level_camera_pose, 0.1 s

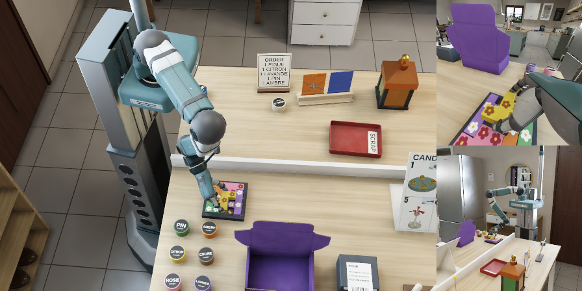R -64 1511 855, 58 81 -7, -12 0 -99, 48, tips 14 5 124, 15 92 126, 6 45 63. Base. Camera 2373, -5 81 59, 100 6 0
R484878464558581493488500401048t500500500i500500500m500500500 B500500500

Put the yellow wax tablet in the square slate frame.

R483879464558581493487500401033t502514500i500486500
